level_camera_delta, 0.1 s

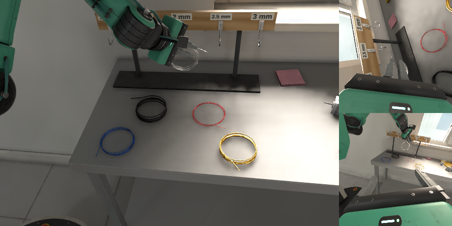R -102 482 93, -2 16 99, 95 -31 7, 110. L 23 432 666, 60 64 49, -47 77 -43, 14. Camera 1427, -6 71 70, 100 8 0

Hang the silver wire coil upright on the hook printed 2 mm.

R500500500 L485489483500500500500
